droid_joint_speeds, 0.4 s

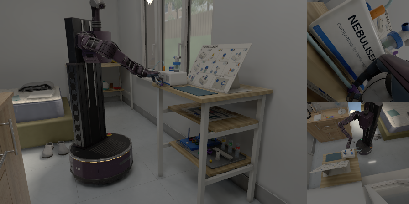R joints 81 20 -119 105 -9 -61 93, 543 59 792, 58 5 -81, 65 57 50, 2, tips 13 28 104, 14 50 105, 6 36 54, -8 34 49, -18 33 44. Torso joints 569. Base. Camera 1207 -1186 1024, -49 84 -25, 86 50 -1

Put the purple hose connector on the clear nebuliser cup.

[0.22, 0.13, 0.01, 0.28, 0.25, -0.03, -0.01, 1.00, 0.000, 0.000, 0.000, 0.000, 0.000, 0.000, 0.000, 0.003, -0.003, 0.000, 0.002, -0.001, -0.001, 0.003, -0.001, -0.002, 0.000, 0.000, 0.000]
